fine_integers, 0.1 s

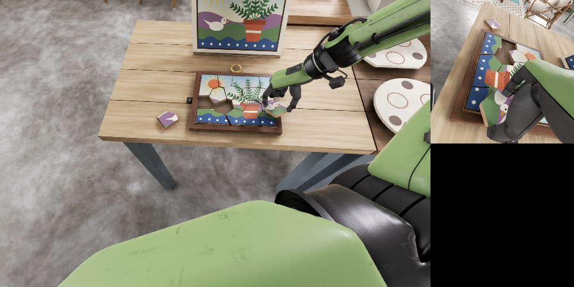R 413 -311 54, -17 4 -99, 59 81 -7, 35, tips 15 12 124, 15 80 125, 7 45 62, -10 43 55. Base. Head -17 64. Camera 108 -20 575, 42 -13 -90, -30 -95 0
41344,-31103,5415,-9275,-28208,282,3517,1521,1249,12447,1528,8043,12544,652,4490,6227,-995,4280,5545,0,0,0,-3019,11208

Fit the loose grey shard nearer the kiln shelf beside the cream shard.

41500,-30973,5499,-9290,-28208,342,2008,1548,2516,12332,1623,6866,12440,654,4494,6223,-991,4198,5601,-3,0,790,-3028,11209
